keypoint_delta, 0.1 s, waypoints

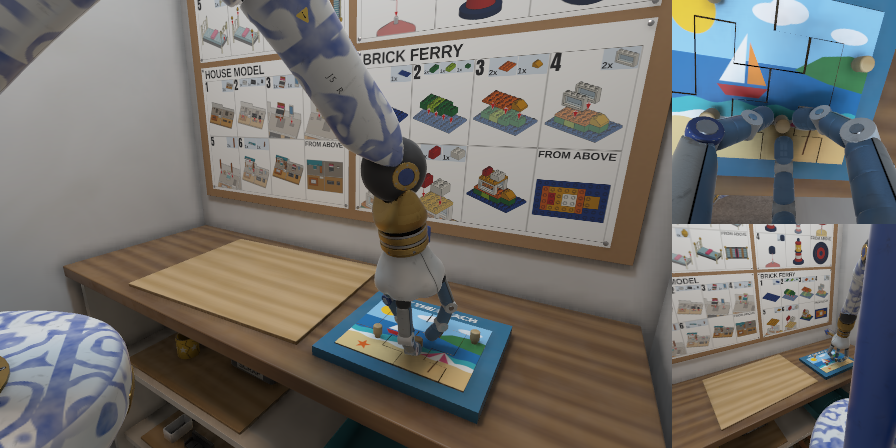R 115 302 470, 20 97 17, 58 2 -81, 22, tips 0 -19 147, 15 9 146, -18 10 146. Base. Camera 350, 0 28 96, 100 1 0

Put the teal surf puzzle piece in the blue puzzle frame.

R480450500496500506504500494t500494500i507504501m496502500
